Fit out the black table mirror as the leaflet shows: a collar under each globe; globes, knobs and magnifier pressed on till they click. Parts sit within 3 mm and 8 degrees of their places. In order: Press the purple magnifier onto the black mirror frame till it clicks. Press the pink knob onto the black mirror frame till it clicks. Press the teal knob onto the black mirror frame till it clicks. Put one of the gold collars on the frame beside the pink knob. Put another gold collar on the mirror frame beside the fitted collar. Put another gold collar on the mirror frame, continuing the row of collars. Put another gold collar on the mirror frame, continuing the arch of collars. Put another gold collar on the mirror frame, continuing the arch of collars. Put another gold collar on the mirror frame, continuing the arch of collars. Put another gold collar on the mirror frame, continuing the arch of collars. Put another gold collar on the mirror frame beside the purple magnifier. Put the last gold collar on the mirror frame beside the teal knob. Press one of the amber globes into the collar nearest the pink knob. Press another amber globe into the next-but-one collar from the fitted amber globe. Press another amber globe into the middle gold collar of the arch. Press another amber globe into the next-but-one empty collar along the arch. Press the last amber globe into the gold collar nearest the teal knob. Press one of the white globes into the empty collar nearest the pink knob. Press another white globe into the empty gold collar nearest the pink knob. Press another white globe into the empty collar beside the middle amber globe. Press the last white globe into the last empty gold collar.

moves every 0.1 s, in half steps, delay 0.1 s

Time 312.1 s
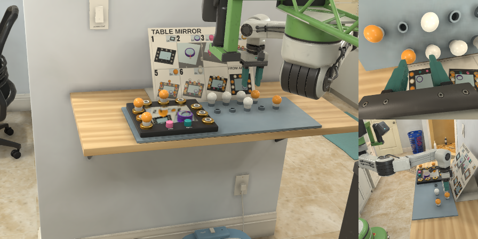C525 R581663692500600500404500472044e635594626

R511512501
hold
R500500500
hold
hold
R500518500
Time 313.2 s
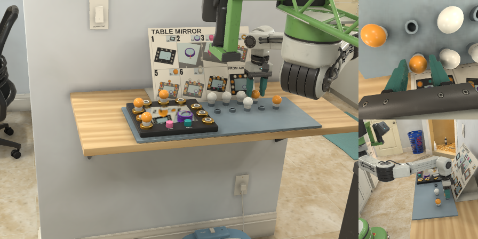C525 R585674693500600500404500472044e636601625

R500502500
R500500500500500500460
R500500500500500500490
R500500500500500500490
R500500500500500500490
R500500500500500500490
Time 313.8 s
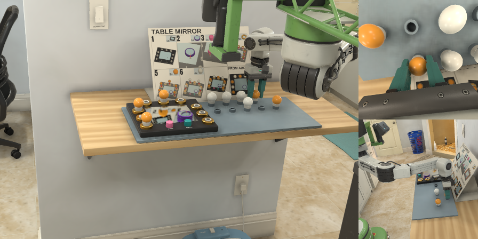C525 R585675693500600500404500472033e636602625

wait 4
R500484500e502484499
R499466498e502474499
R494436495e503458497
R483416491
R454432472
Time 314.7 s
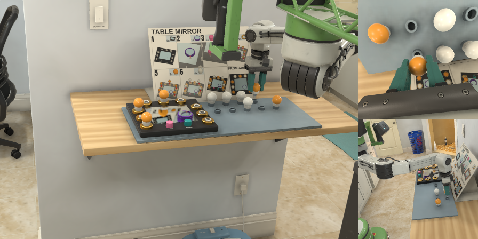C525 R584665693500600500404500472033e636596625

R424460454
R406484444e473484514
R402498443e469492515
R402508443e460496520
R402510443
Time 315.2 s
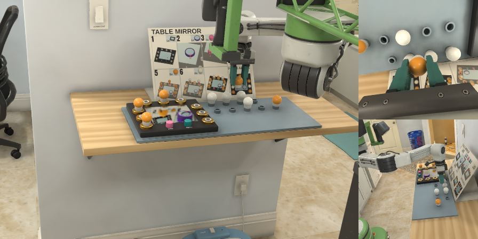C525 R563658680500600500404500472033e631590627

R404510443
R404512443
R404514443e444504521
R407514446e437502521
R424516456
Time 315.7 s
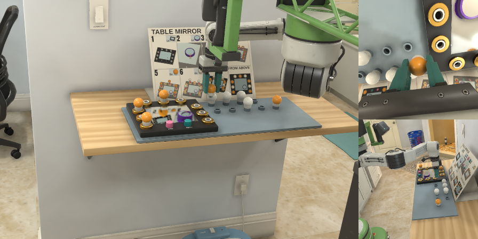C525 R537662665500600500404500472033e618591633

R444520466
R470518482
R490510495
R500504500
hold
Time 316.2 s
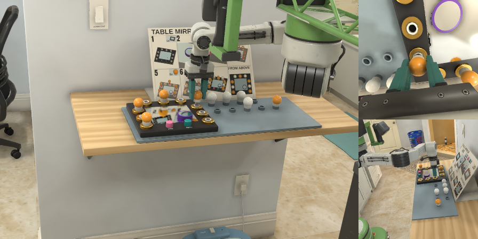C525 R527666660500600500404500472033e608594636

hold
hold
R500508500
R500516500
R500520500
R500518500
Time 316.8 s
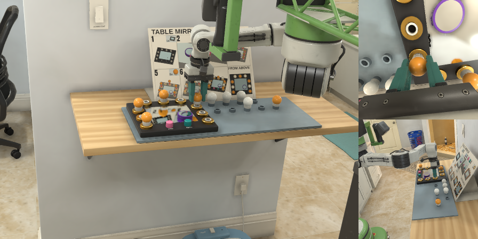C525 R527668660500600500404500472033e608596636

R502518499
R500520500
R502522499
R500522500
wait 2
R500510500
R500498500
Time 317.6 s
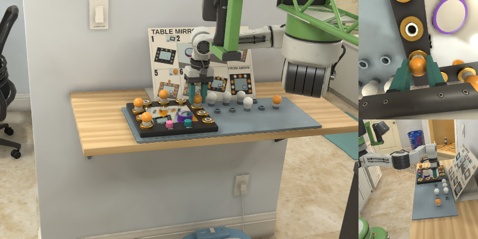C525 R527669659500600500404500472033e608597636

R500496500e502492499
Re500492500
hold
hold
R500496500500500500511
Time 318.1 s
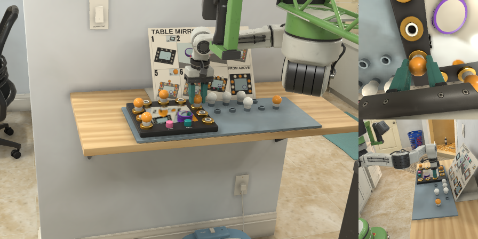C525 R527669659500600500404500472033e608596636

hold
hold
hold
hold
hold
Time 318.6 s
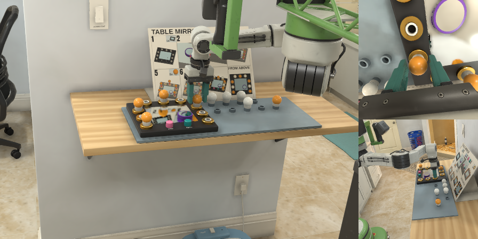C525 R527669660500600500404500472044e608596636

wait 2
R500472500
R502442499
R514416504e514446492
R532410509e528444488
R564428519e551460481
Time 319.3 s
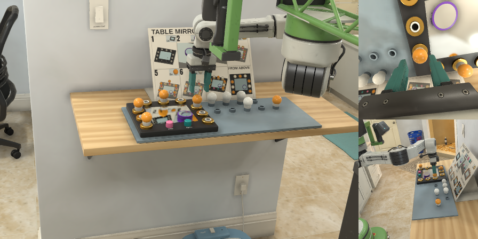C525 R529656660500600500404500472044e610590635

R591460525e570478475
R605494530e577498471
R607510531e580504466
R607520531e573510466
R607524531e567512466
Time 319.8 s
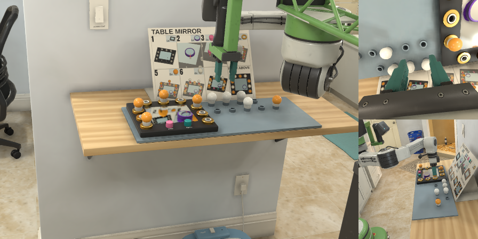C525 R554650667500600500404500472044e628585628

R607526531
R607526531
R605526530
R605528530e548516465
R607528531e542514467
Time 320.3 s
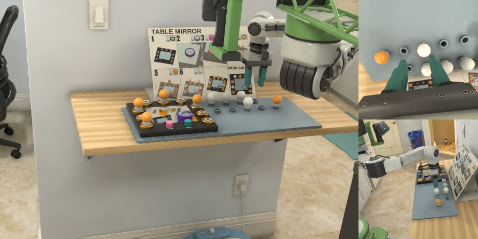C525 R582657675500600500404500472044e644590619

R603530530e535514471
R582530524
R559528518
R532520509
R511512503
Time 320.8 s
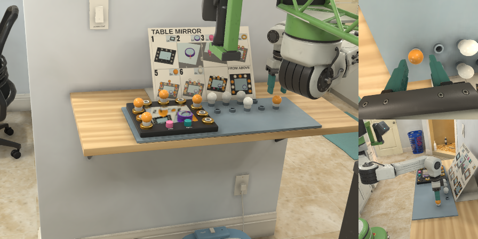C525 R604665682500600500404500472044e653594612

hold
hold
hold
R499518498
R500538500
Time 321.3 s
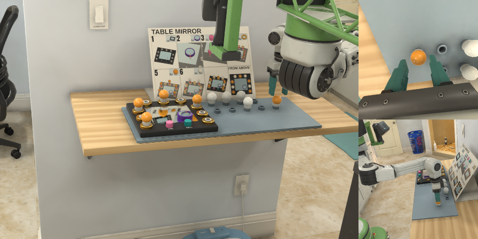C525 R604666682500600500404500472044e653595612

R498542501
R498532501500500500460
R500520500500500500460
R500510500500500500460
hold
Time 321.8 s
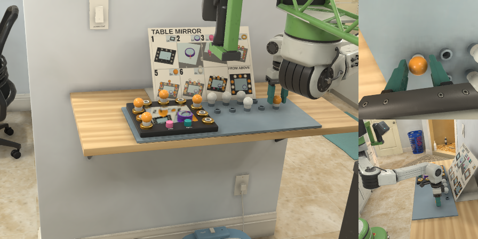C525 R604675682500600500404500472044e652601612

hold
R501498498500500500461
hold
R500498500
Re500492500
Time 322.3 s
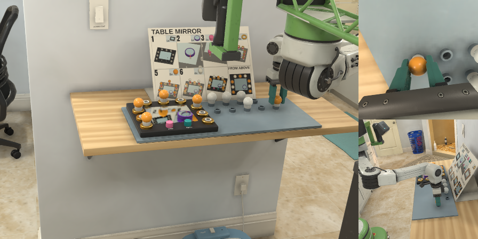C525 R604675682500600500404500472033e653601612

hold
hold
hold
hold
R500486500
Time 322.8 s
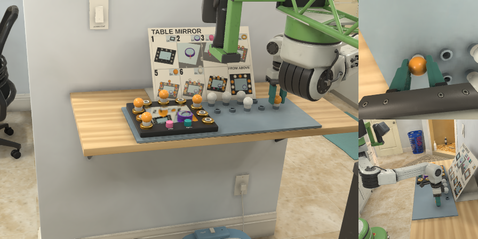C525 R604675682500600500404500472033e652600612

R499468498
R494442495
R486426487
R459438468e499458498
R433466449e493470504
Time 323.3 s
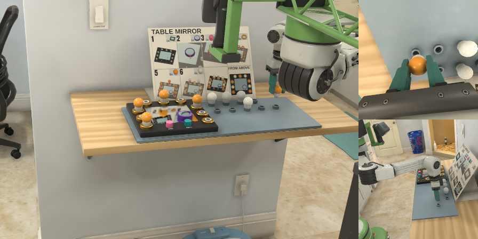C525 R603664681500600500404500472033e653595611

R417488439e490482507
R416498435
R416498435
R416502435
R416504435e472498525
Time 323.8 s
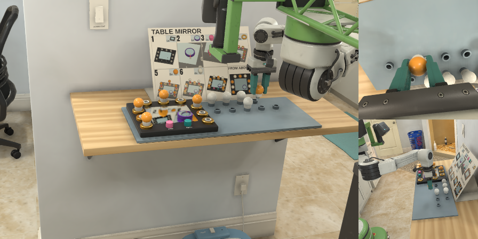C525 R580660663500600500404500472033e650590614

R416504435e468494526
R416506435e459498531
R416506435e453502533
R417502437
R416504435
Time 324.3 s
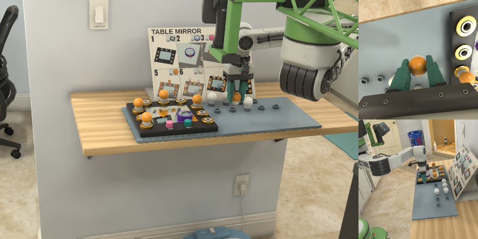C525 R560661648500600500404500472033e640590621

R416506435
R419510438
R435514450e440508530
R454516464
R473514481
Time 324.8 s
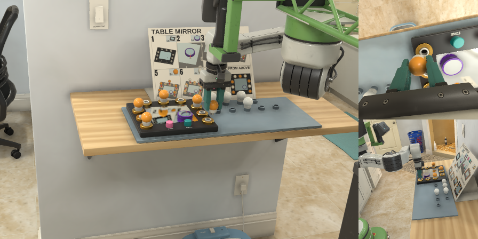C525 R538663631500600500404500472033e624592631

R492512494
hold
hold
R500500500
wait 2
R500506500
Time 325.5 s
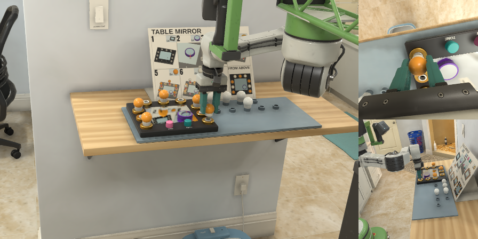C525 R535666630500600500404500472033e621594632

R500514500
R500520500
R500520500
R500518500
R500518500
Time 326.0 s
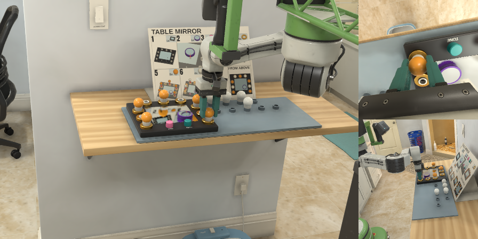C525 R535669630500600500404500472033e620596633

R500520500
R500520500
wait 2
R500508500
R499498498
R499496498
hold
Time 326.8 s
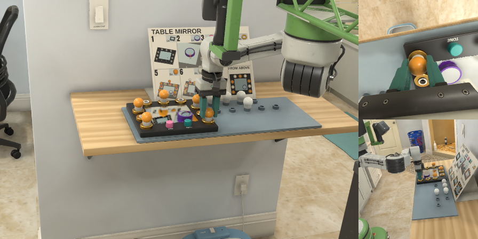C525 R535670630500600500404500472033e620597633

hold
R499496498500500500511
hold
hold
hold
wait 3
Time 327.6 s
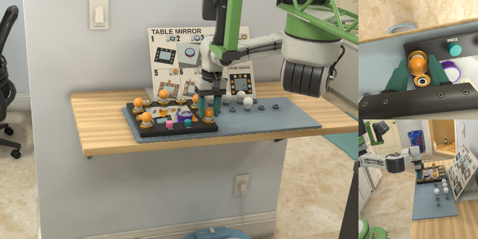C525 R535669630500600500404500472044e620597633

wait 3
R500476500
R501450504e503464497
R503430518e505448494
R506424536
R508442562
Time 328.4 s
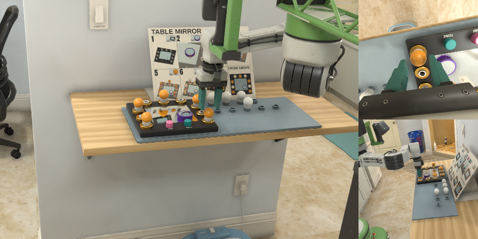C525 R536660631500600500404500472044e621590632

R511472586
R512502599
R512516599e493512504
R512526597e489514505
R512530597
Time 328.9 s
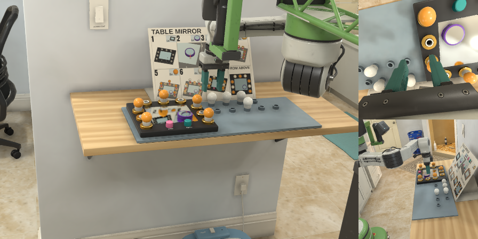C525 R538654653500600499404500472044e621588632

R512534597
R511536593
R509534572
R507530552e484516509
R504522526
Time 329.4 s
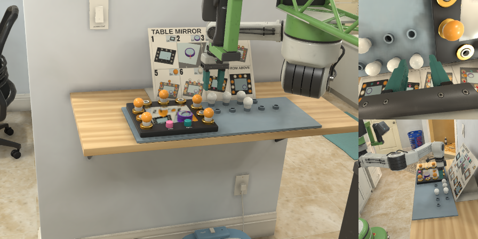C525 R542663677500600499404500472044e615595634

R501514510
R498506501
hold
hold
hold
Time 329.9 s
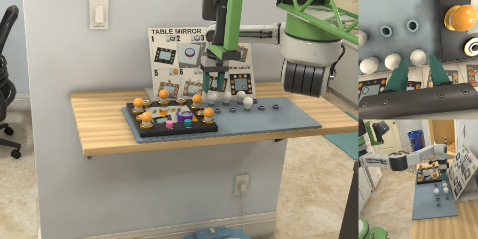C525 R542666681500600500404500472044e614597635

R500518500
R500538500
R500542500
R500532500500500500460
R499520498500500500460
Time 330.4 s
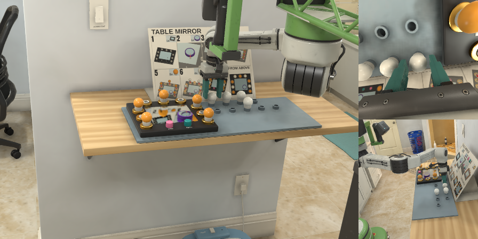C525 R542673681500600500404500472044e613601635

R499508498500500500460
hold
R502500499500500500460
R502500499500500500490
R500500500500500500490
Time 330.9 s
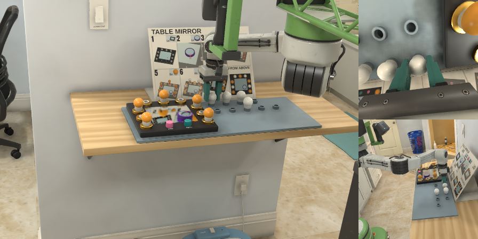C525 R542675681500600500404500472034e613602635

R500500500500500500490
R500500500500500500490
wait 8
R500486500e502486499
R500468500e504474499
R497442497
R489422491
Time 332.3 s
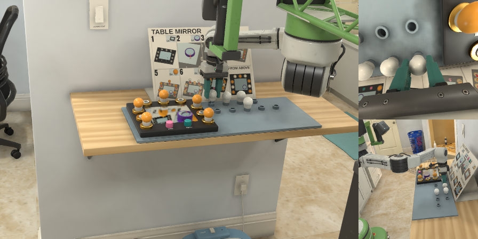C525 R542670681500600500404500472033e614600635

R472416477
R453426460e482452501
R434450446
R425474437
R420496434
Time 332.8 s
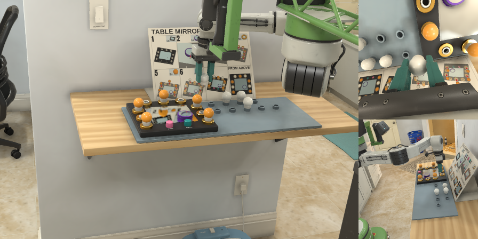C525 R530653671500600500404500472033e610589635

R420508434e448502509
R420514434e442504509
R420516434e435502507
R419518432
R419518432
